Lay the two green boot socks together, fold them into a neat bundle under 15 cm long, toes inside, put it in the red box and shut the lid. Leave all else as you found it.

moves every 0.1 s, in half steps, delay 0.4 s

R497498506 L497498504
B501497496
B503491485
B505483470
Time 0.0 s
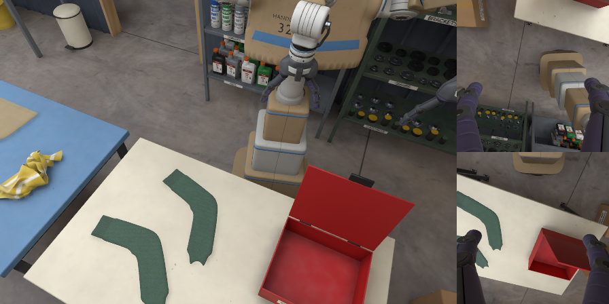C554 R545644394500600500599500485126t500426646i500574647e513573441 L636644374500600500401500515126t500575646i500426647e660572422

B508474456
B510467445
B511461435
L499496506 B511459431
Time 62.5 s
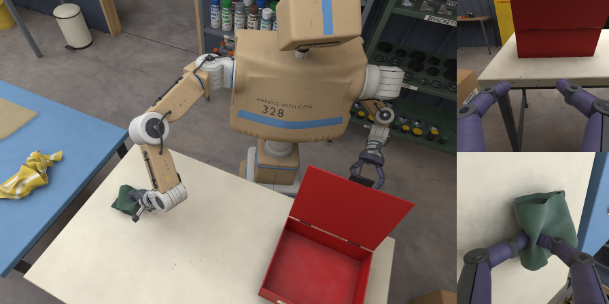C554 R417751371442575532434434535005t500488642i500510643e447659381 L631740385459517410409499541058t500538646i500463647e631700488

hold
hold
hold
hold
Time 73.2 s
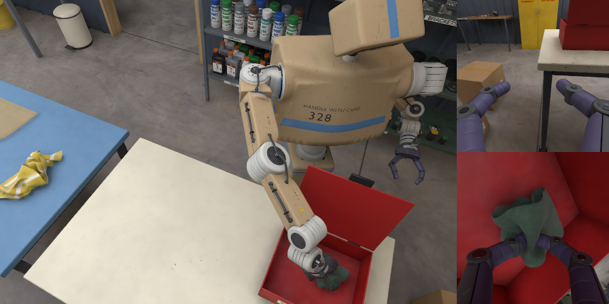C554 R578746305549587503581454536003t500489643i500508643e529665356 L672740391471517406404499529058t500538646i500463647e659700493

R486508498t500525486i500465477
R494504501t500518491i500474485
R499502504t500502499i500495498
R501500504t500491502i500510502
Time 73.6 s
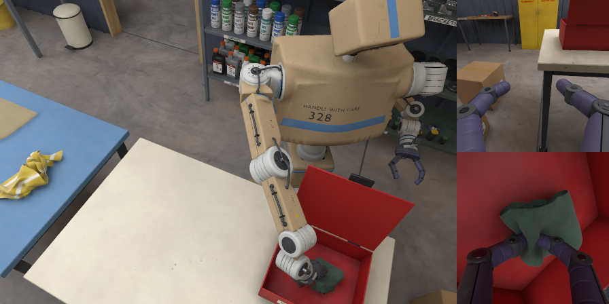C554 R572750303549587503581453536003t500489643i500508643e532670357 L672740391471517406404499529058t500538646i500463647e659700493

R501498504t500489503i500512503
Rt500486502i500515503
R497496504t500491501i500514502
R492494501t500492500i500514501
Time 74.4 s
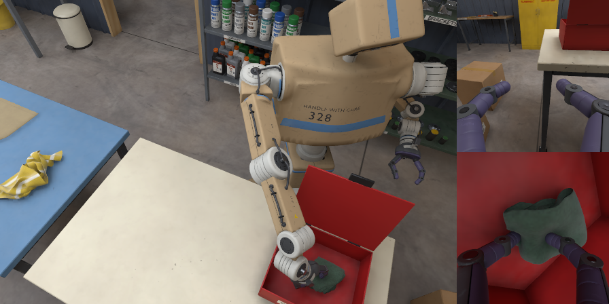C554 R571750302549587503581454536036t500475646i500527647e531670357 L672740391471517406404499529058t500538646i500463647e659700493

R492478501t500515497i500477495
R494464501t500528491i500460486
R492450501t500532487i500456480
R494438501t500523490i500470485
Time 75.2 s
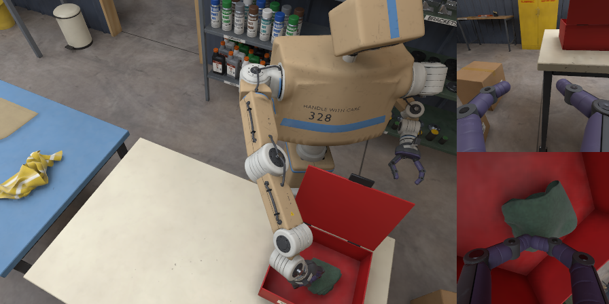C554 R568739300548587503581454536000t500492639i500503637e527662356 L672740391471517406404499529058t500538646i500463647e659700493

R509420509
R507440509
R503462506
R501480504
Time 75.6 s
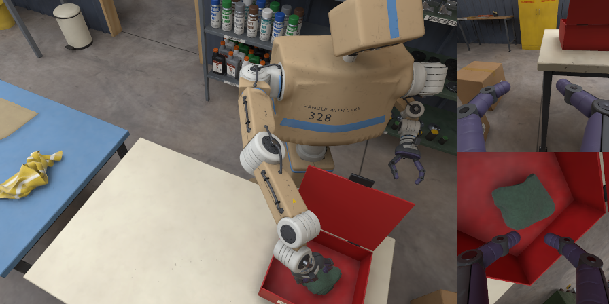C554 R569721301548588502581454536033t500474646i500524646e524650355 L672740391471517406404499529058t500538646i500463647e659700493

R499492504
hold
hold
R490494511497492494500
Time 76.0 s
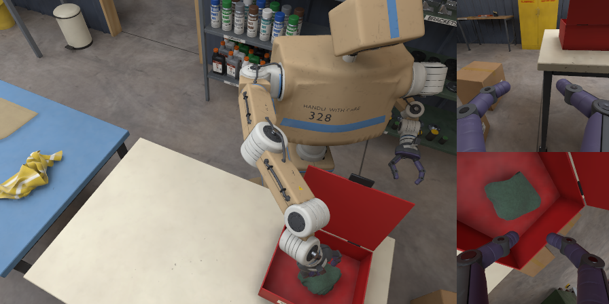C554 R570712302548587503581454536034t500474646i500525647e524644356 L672740391471517406404499529058t500538646i500463647e659700493

R479490521493484489500
R459482537487470478500
R445474551480460469500
R437468562475454462500
R437468566471454458500
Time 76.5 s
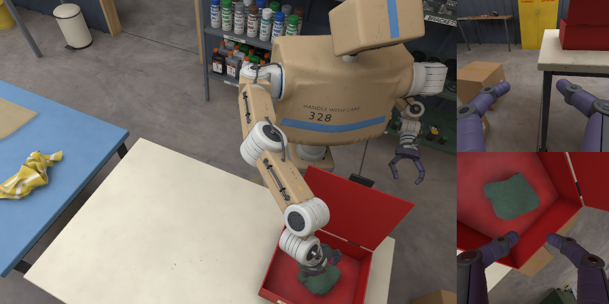C554 R569712303551586504578452540035t500474646i500525647e518644356 L672740391471517406404499529058t500538646i500463647e659700493

R443468567468458451500
R448470572467462447500
R456470571465470447500
R464470572463478445500
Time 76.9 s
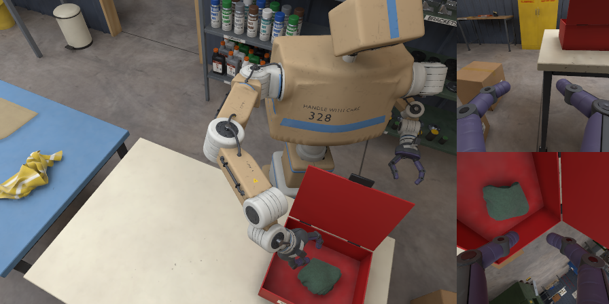C554 R558706314568573508550446568035t500474646i500525647e489647364 L672740391471517406404499529058t500538646i500463647e659700493

R472472573461488442500
R480472574459498442500
R488472575457506444500e446544602
R494472576455512445500
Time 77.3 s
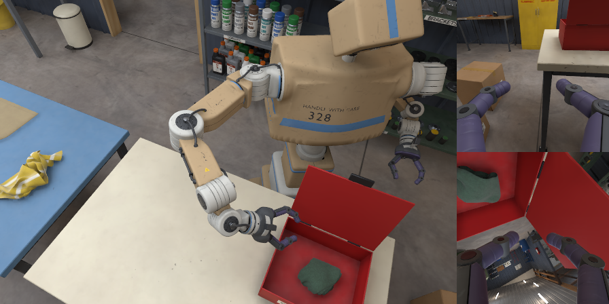C554 R547699328588546511511456589035t500474646i500525647e468657380 L672740391471517406404499529058t500538646i500463647e659700493

R502472577457522448500
R508472578456530450500
R510474572459532456500
R512476564463534461500
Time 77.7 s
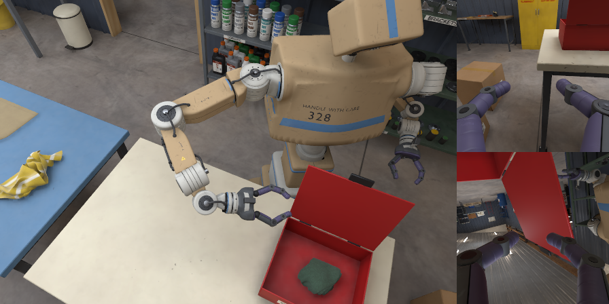C554 R544693344600509502499485599035t500474646i500525647e455666402 L672739391471517406404499529058t500538646i500463647e659700493

R508482545472526468500
R506490529483516479500
R504496515491508489500
hold
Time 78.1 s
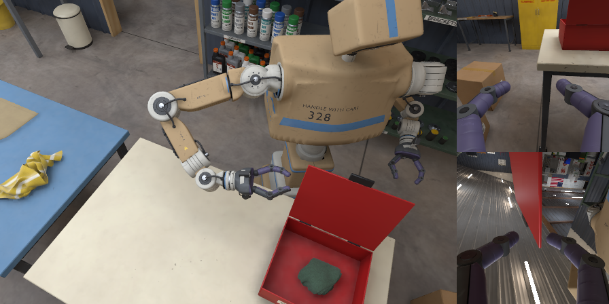C554 R545686359595475484520514597035t500474646i500525647e452669413 L672739391471517406404499529058t500538646i500463647e659700493

hold
hold
hold
R504498501
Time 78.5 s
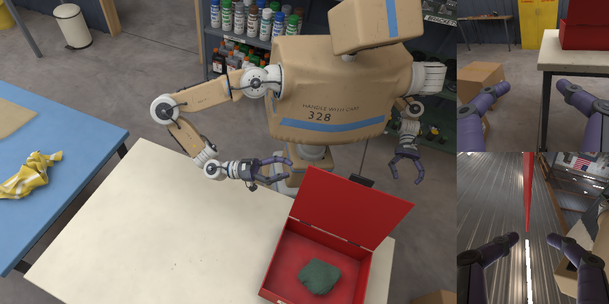C554 R545684364589460477533522592035t500474646i500525647e453672414 L672740391471517406404499529058t500538646i500463647e659700493

R506498501
R506498501
hold
R504498501
hold
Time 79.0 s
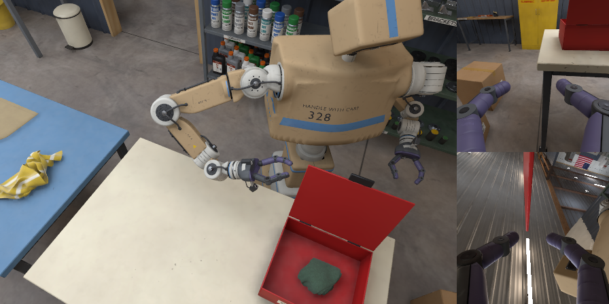C554 R545684364589460477533522592035t500474646i500525647e453673414 L672740391471517406404499529058t500538646i500463647e659700493

R504498499t500501500i500499500
R524498487t500504499i500494498
R552496471t500502500i500498500
R559496468t500506499i500490498
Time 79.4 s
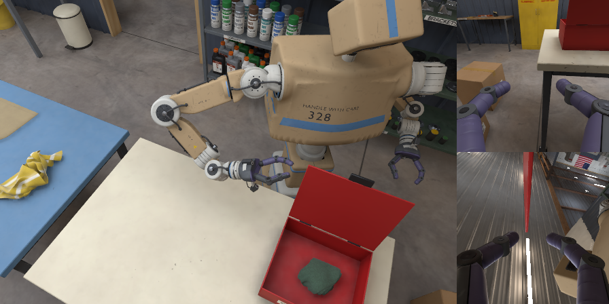C554 R546684364589460477533522592035t500474646i500525647e453673413 L672740391471517406404499529058t500538646i500463647e659700493

R548498476t500500501i500500501
R530498486t500500501i500499500
R519498492t500511497i500485495
R506496489506500499500t500503499i500496499
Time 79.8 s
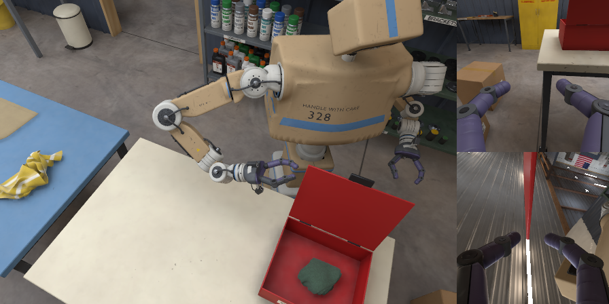C554 R553684360589460478533522592029t500477645i500522646e456679408 L672740391471517406404499529058t500538646i500463647e659700493

R494494481514500498500t500512496i500483494
R487494476519502496500t500496502i500508503
R486494472519502494500i500510504
R486496470521502495500i500513505
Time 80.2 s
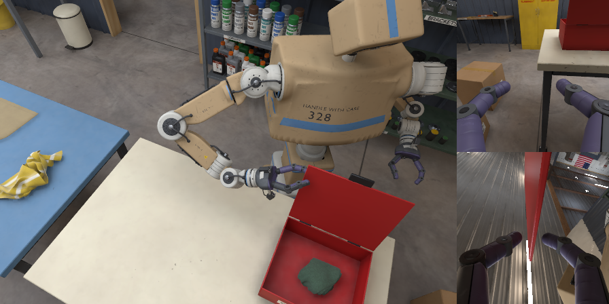C554 R559684357589460477533521592013t500484644i500513644e458681404 L672740391471517406404499529058t500538646i500463647e659700493

R486496468523502495500i500505502
R484498468525502495500e499492496
R482500465527504494500i500499499
R481502461527504494500i500498499
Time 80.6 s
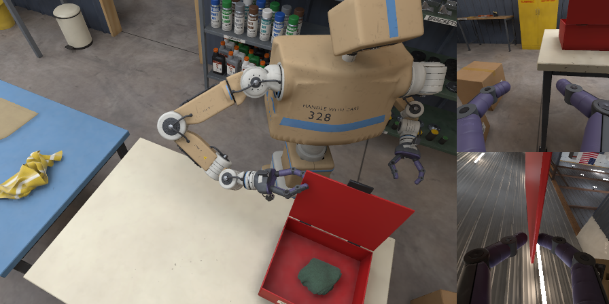C554 R556683351587460471534507594019t500482646i500518646e458681405 L672740391471517406404499529058t500538646i500463647e659700493

R481504461527504494500
R481506459529504492500
R482510457531504492500
R482514457533506494500
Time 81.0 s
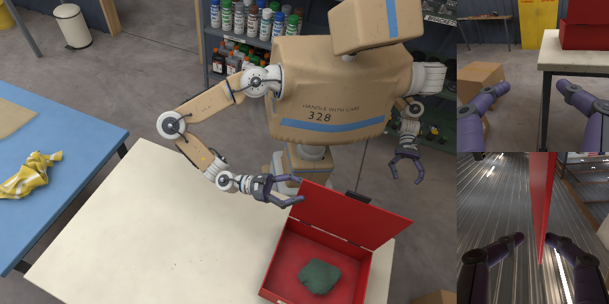C554 R552683342585463462535487593023t500481646i500520647e458680404 L672740391471517406404499529058t500538646i500463647e659700493

R481516459535506495500
R480518457535506495500
R481522459535506495500
R483526461535506497500
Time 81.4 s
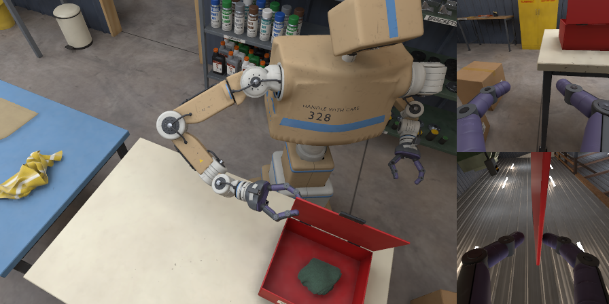C554 R548686333582468453536465586022t500481646i500519647e458680404 L672740391471517406404499529058t500538646i500463647e659700493

R483528461537506497500
R485530464537504497500
R485532464536504499500
R486534468536506501500
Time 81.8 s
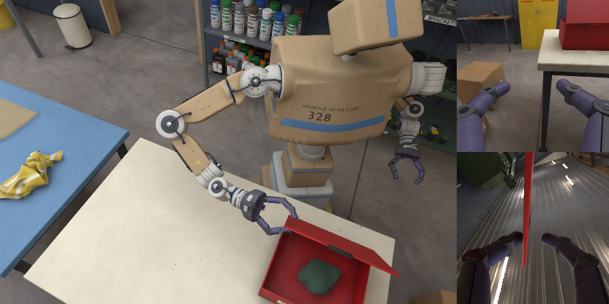C554 R543691323579479442538442572022t500480646i500519647e458679403 L672740391471517406404499529058t500538646i500463647e659700493

R488536470536506501500
R490536472536504501500
R491536475536504501500
R493536479534502503500e505488480
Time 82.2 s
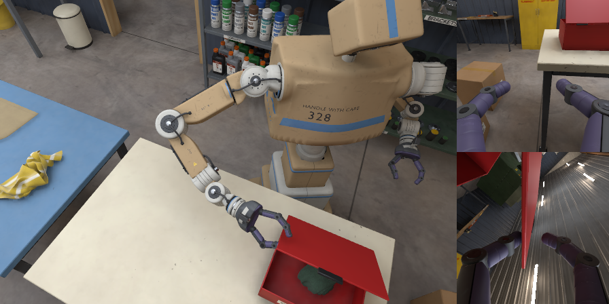C554 R539700314577495436538424552022t500480646i500519647e458677402 L672740391471517406404499529058t500538646i500463647e659700493

R494536481532502502500
R496536485532502504500
R498536486532500504500
R500532488528500504500
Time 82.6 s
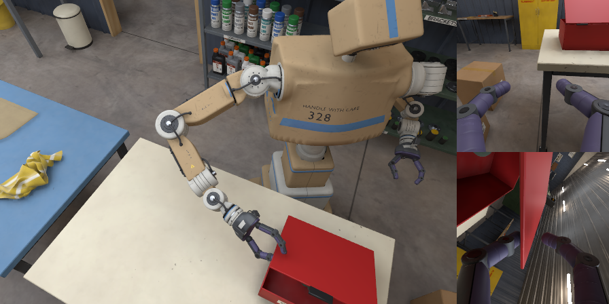C554 R537709308575513435539412528023t500480646i500519647e459676398 L672740391471517406404499529058t500538646i500463647e659700493

R499530490525500505500
R501528494525500505500t500502499
R501526496524500505500
R496514499514500502500
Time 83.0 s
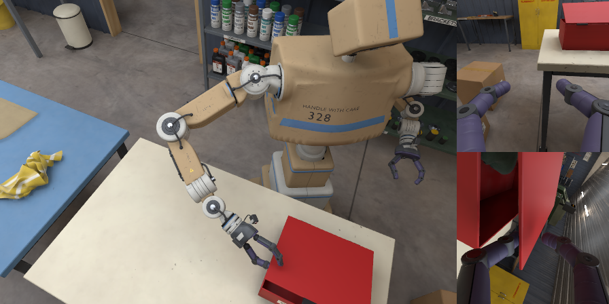C554 R536718304574529439541409507023t500480646i500519647e461675394 L672740391471517406404499529058t500538646i500463647e659700493

R491504505506500501500
R489498509t500501500
R489496509
R489496507
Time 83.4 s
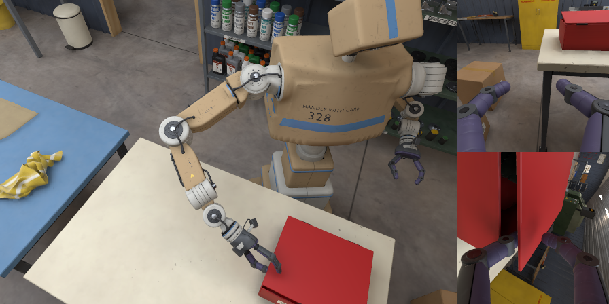C554 R535725302573541446544411491022t500480646i500519647e463675390 L672740391471517406404499529058t500538646i500463647e659700493

R493496505
R493496505
R493496507
R493496507
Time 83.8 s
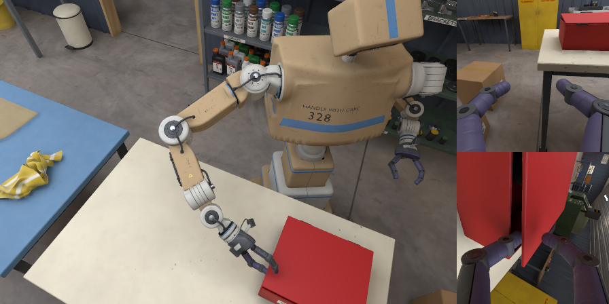C554 R533725303573542446544411490022t500480646i500519647e462674391 L672740391471517406404499529058t500538646i500463647e659700493

R493496507
R491498509
R487498510t500499500
R482496512
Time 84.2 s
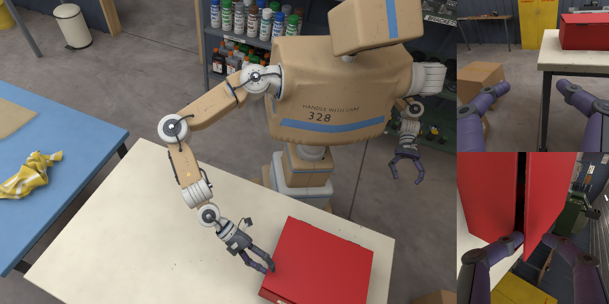C554 R531725304573542446544411490022t500480646i500519647e461674392 L672740391471517406404499529058t500538646i500463647e659700493

R480494513
R471490518
R458484527t500496500i500504500
R453472536t500485500i500516500
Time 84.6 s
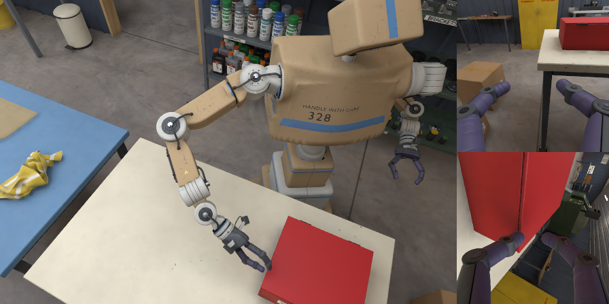C554 R528726306573542446544411490022t500481646i500519647e460673395 L672740391471517406404499529058t500538646i500463647e659700493

R454458544t500482500i500519500
R457448551500498500500
R459440553
R461438553
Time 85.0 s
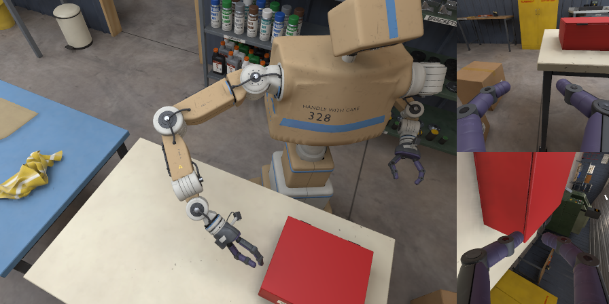C554 R520723310573542446544411490027t500478646i500521647e456669401 L672740391471517406404499529058t500538646i500463647e659700493

R461440551i500501500
R468452542
R478464529
R490478515
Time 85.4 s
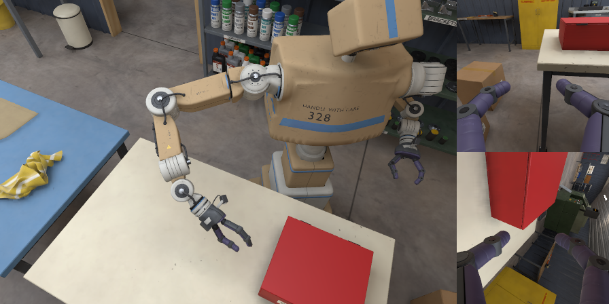C554 R510712321573542446544411490059t500462646i500538647e451661415 L672740391471517406404499529058t500538646i500463647e659700493

R497492506
hold
R502498500
hold
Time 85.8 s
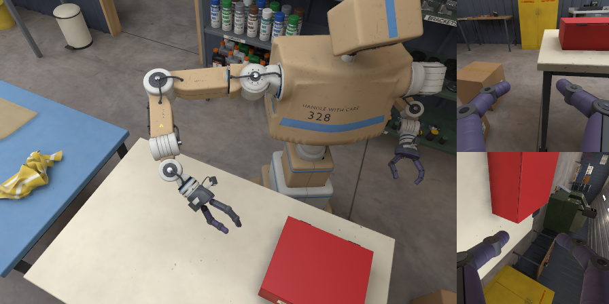C554 R503703329573542446544411490060t500462646i500538647e450656423 L672739391471517406404499529058t500538646i500463647e659700493

hold
hold
R502496500
hold
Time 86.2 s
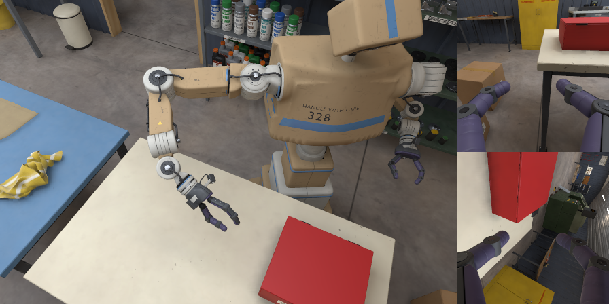C554 R503703329573542446544411490060t500462646i500538647e450656423 L672740391471517406404499529058t500538646i500463647e659700493

hold
hold
hold
hold
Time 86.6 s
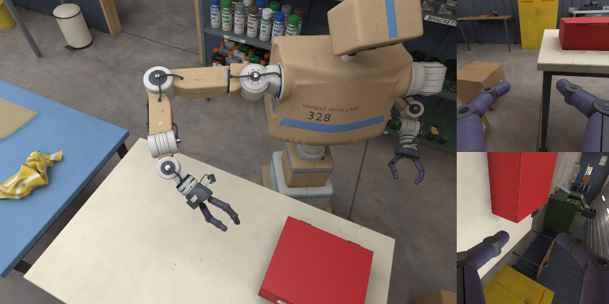C554 R503703329573542446544411490060t500462646i500538647e450656423 L672740391471517406404499529058t500538646i500463647e659700493

hold
hold
hold
hold
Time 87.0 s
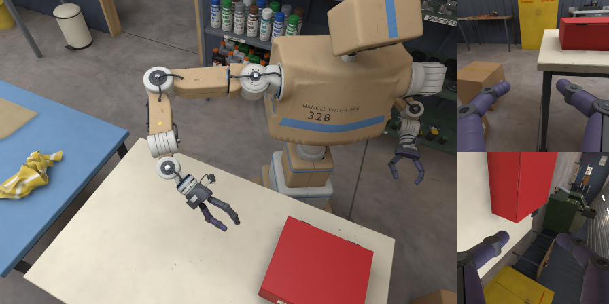C554 R503703329573542446544411490060t500462646i500538647e450656423 L672740391471517406404499529058t500538646i500463647e659700493

done
